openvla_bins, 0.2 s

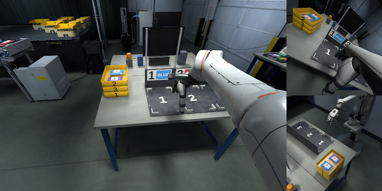R 190 20 663, 0 79 61, 0 -61 79, 136, tips 21 -16 175, 30 148 177, 6 149 178, -18 150 173, -40 147 146. Base. Head 0 38. Camera 673, 0 -79 -61

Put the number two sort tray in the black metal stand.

128 128 128 128 128 128 255 128 128 128 128 128 128 128 128 128 128 128 128 128 128 128 135 107 135 128 128
